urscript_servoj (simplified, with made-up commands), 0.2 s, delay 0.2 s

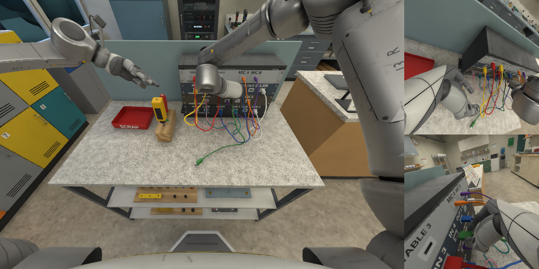R joints 119 28 -124 83 -98 81 9, 725 -139 1059, 72 -8 -69, -14 -99 -3, 8, tips 15 30 135, 19 61 136, 7 48 68, -11 47 60. L joints 92 80 -94 94 -35 49 -133, 613 185 1167, -31 -85 -43, -81 0 59, 17, tips 15 -27 134, 16 -74 136, 7 -47 80, -11 -43 71. Torso joints 716. Base. Head 0 48. Camera 135 2 1412, 67 0 -75, 0 -100 0
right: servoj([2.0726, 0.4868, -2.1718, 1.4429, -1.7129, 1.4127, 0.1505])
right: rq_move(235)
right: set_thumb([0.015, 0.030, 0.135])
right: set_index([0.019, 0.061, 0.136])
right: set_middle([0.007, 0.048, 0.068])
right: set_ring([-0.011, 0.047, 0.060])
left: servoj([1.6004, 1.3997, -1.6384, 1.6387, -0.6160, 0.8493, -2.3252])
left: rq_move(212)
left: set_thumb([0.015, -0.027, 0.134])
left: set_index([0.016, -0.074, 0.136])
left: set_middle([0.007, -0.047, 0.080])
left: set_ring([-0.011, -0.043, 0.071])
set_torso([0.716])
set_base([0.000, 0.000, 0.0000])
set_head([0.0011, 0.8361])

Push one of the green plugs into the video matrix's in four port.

right: servoj([2.0636, 0.4850, -2.1703, 1.4170, -1.7129, 1.4077, 0.1362])
right: rq_move(254)
right: set_thumb([0.015, 0.047, 0.130])
right: set_index([0.021, 0.043, 0.129])
left: servoj([1.5998, 1.3985, -1.6384, 1.6367, -0.6151, 0.8499, -2.3263])
left: rq_move(211)
left: set_thumb([0.014, -0.026, 0.134])
left: set_index([0.016, -0.075, 0.136])
left: set_middle([0.006, -0.047, 0.081])
set_base([0.000, 0.000, 0.0001])
set_head([0.0014, 0.8333])
